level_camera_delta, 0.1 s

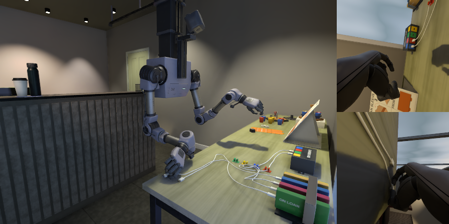R -12 414 719, -72 66 -22, 17 -13 -98, 2, tips 15 34 108, 22 59 109, 5 43 66, -12 41 58, -27 38 54. L 626 209 1152, 68 73 7, -29 18 94, 15, tips 15 -26 108, 23 -67 109, 5 -44 74, -11 -40 66, -27 -38 60. Base. Camera 1239, 0 16 99, 100 0 0

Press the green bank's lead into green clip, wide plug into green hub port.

R500495501500500502498t503517490i498482489m500500499r500500499l500500499 L500500500t500500499i500500500m500500500r500500500l500500500 B500500500
